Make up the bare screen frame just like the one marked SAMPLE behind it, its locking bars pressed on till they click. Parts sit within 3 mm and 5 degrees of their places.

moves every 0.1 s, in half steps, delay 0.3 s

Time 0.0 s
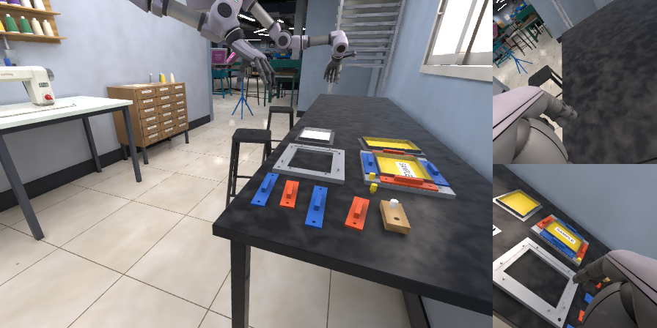C524 R507515450500600500593500464096t515488623i526605624m505606625r484606622l460602603e406441462 L636523630504600500488500401096t515512623i526395624m505394625r484394622l460398603e553467633

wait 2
Lr501511501l500502501
Lr504542494l505524507
Lr505563467l511553495
Lr504552447l512561467
Lr501524456l507540453
Lr500504478l502511465
Lr500501493l499498484
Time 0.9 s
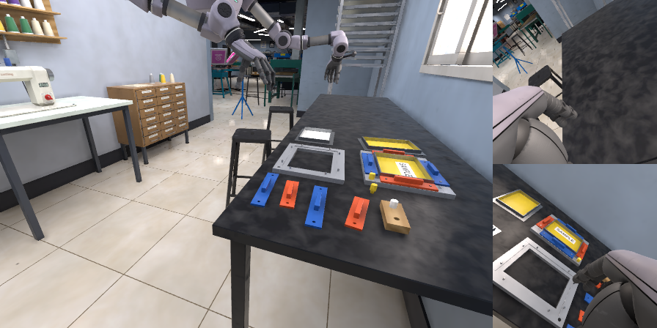C524 R507515450500600500593500464096t515488623i526605624m505606625r484606622l460602603e406441462 L636523630504600500488500401096t515512623i526395624m505394625r488436614l466424610e553467633

Lr500500495l500499494
R507498501500498500500 L499514507503502497500t500497501i500503501m500504500
R518494505499494498500 L497536519509504491500t500493501i499507501m500507500
R535490515500488496500 L493558534517508484500t500490501i499510501m500510500l500500499
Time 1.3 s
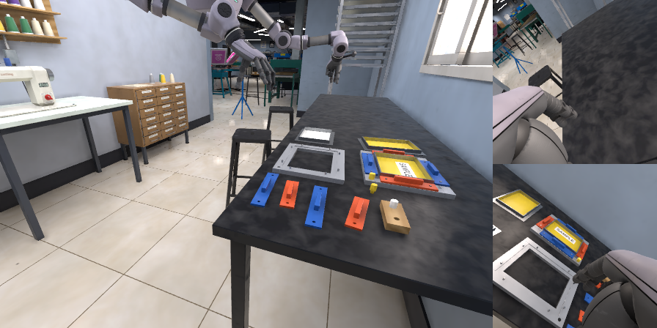C524 R507515450500600500593500464096t515488623i526605624m505606625r484606622l460602603e406441462 L636523630504600500488500401096t515512623i526395624m505394625r489461570l473462563e553467633

R551486525502482495500 L493574543521514478500t500489501i499510500m500511500
R564482539506476493500 L494574545521518473500t500489500i499510500m500511500
R573478550507470492500 L495566542520520471500t500489500i499510500m500511500
R577474558508468490500 L495554533518524472500t500489500i499511500m500511500
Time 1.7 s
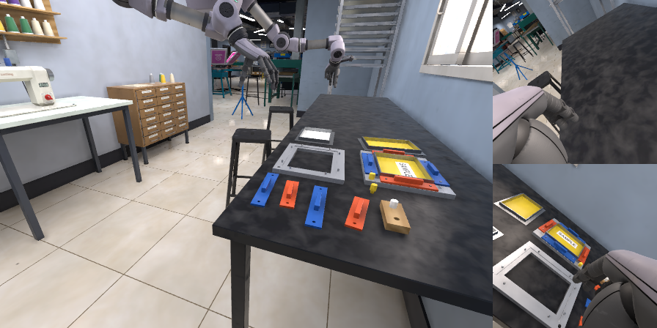C524 R511514451501600500595499469096t515488623i526605624m505606625r484606622l460602603e407448466 L636529634510599506485507401089t515506624i525402626m505401625r489460566l473463560e549470633

R576472562509466487500 L497544528514526472500t500489500i499510500m500511500
R569470561509466487500 L500534520512528473500t500489500i499510500m500511500
R567468560509466487500 L500528515510528474500t500490500i499510500m500511500
R560466559509468485500 L502518505506530475500t500491500i499511500m500511500
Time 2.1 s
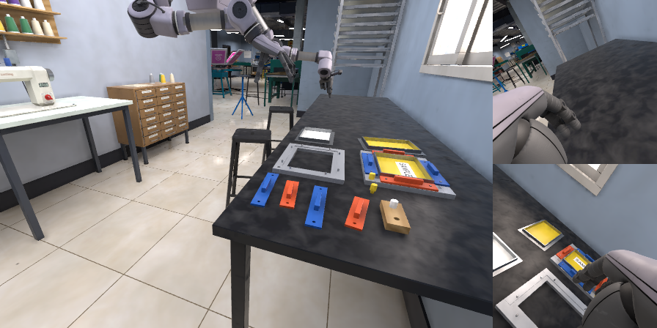C524 R526510462506600506599494488096t515488623i526605624m505606625r484606622l460602603e418468476 L636543644531594517474526407062t515492625i524415626m505414625r489460566l473462560e539478637

R558464559509468485500 L503512501504532476500t500491500i499511500m500511500
R554462561509468485500 L500506496503532477500t500490500i499507500m500510500
R551458560508468483500 L502498490501532478500t500490500i499507500m500505500
R549454559507468481500 L502494484499534478500t500496500m500504500
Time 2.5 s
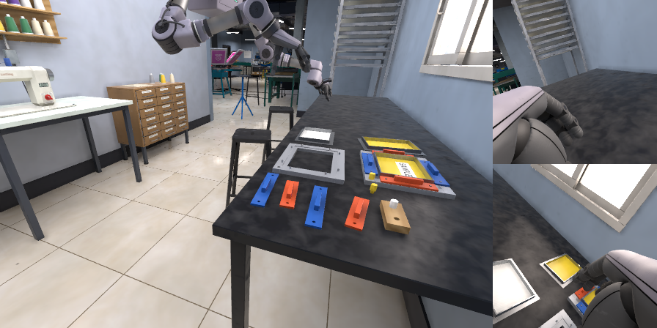C524 R540503475514598515598484512096t515488623i526605624m505606625r484606622l460602603e433479483 L637549647551585515462538416037t515480625i523428626m505428625r489460566l473462560e530483640

R546456558506468484500 L500490480498536481500m500501500
R542454558506468484500 L497488475499536483500t501491497i499506498m500506498r500500499l500500499
R539450557507468481500 L497484473497536484500t500498500i500501500m500501500r500499500l500501500
R534450555507470481500 L494480468495536485500r500499500l500500501
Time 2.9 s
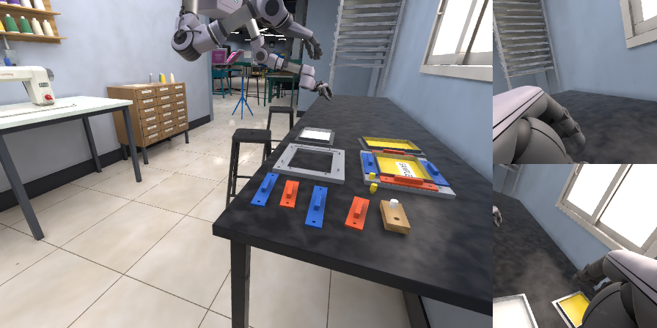C524 R551494489521595524590472534096t515488623i526605624m505606625r484606622l460602603e448484488 L638548644566575502449546427017t515470625i522437626m505437625r489460566l473462560e522486645

R533448558505470482500 L493476466494538487500r500500501l500500501
R527450556505470482500 L493472466496538491500i500499500
R527446554504468480500 L490470463496538491500
R522450549505470482500 L484468459495540494500
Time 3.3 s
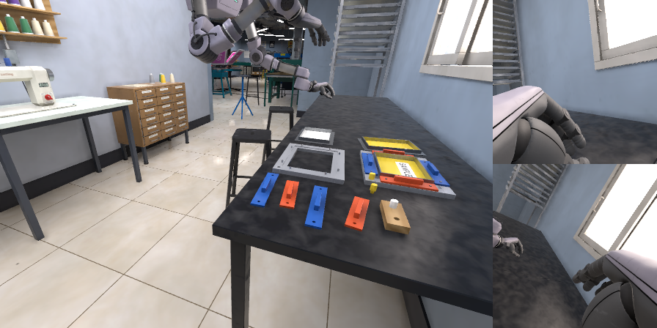C524 R559483501526591534575459552096t515488623i526605624m505606625r484606622l460602603e462485493 L637545637572567482437552442012t515467624i522439626m505440625r489460566l473463560e516488649

R516458541504476485500 L482466460496540495500
R510468533501482488500 L481462463497538497500
R505478522500486491500 L477460460497538499500
R503486512502492495500 L476460462497538499500e490494522
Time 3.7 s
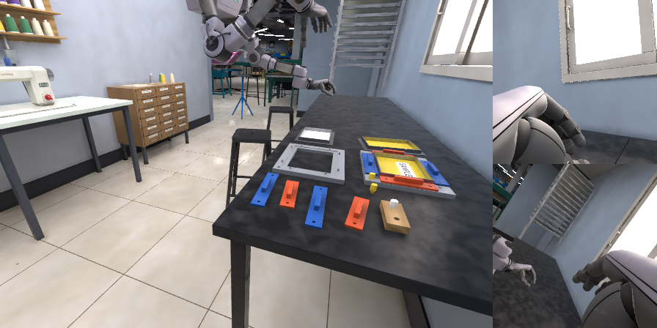C524 R565474512529586542558450564096t515488623i526605624m505606625r484606622l460602603e474485498 L635540629569562463428554457014t515468625i522439626m505439625r489460567l473463560e513488655

L479462468501534502500
L478466471502530504500
L473460470502532505500
L470452468505536506500
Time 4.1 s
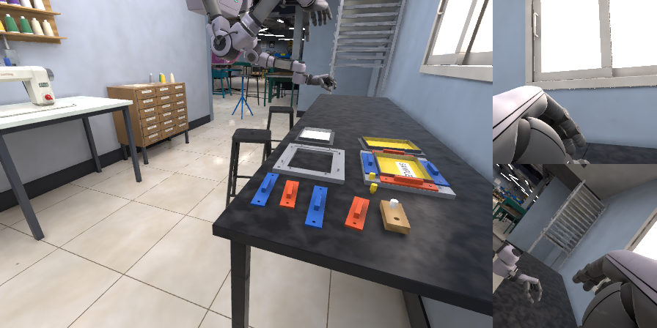C524 R567467519530583547544444570096t515488623i526605624m505606625r484606622l460602603e480484500 L630531619555560442419555481014t515468625i522439626m505439625r489460567l473463560e510486660

L466448469508536507500
L463444473510536508500
L458440475513536509500
L457434478518534510500
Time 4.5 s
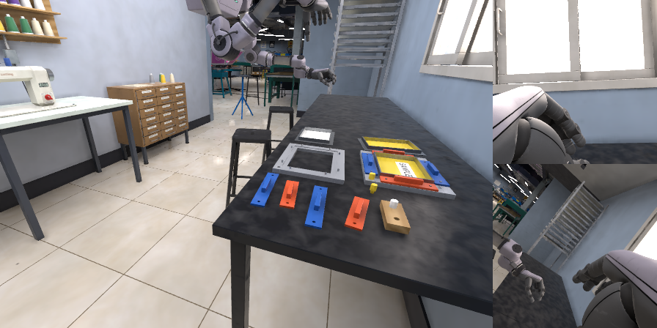C524 R567467519530583547544444570096t515488623i526605624m505606625r484606622l460602603e480484500 L625524613540563433415553499014t515468625i522439626m505439625r489460567l473463560e509485664

L456430485522530510500
L454424490526526510500
L453418497531522510500
L454412501533516509500
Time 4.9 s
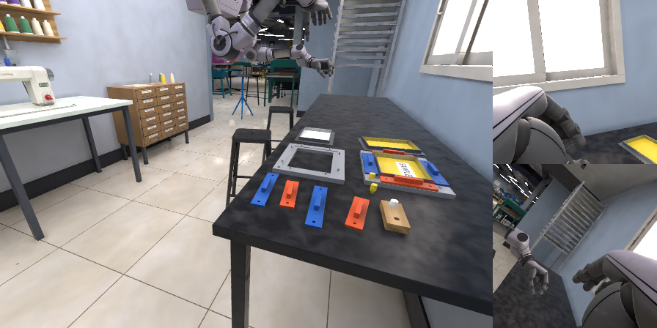C524 R567467519530583547545444570096t515488623i526605624m505606625r484606622l460602603e480484500 L614511607515572433415544529014t515468625i522439626m505439625r489460567l473463560e509482671

L457412506531510506500
L462422508527504501500
L472440506522502499500
L482456504514502498500
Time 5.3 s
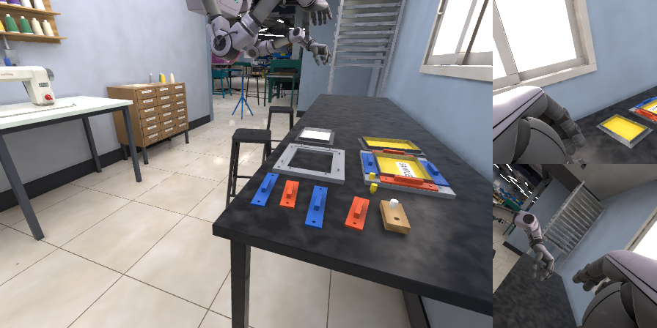C524 R567467519530583547545444570096t515488623i526605624m505606625r484606622l460602603e480484500 L604494606500586449419529550014t515468625i522439626m505439625r489460567l473463560e513477679

L490476502506500499500
L496492502503500501500
R500500500
hold
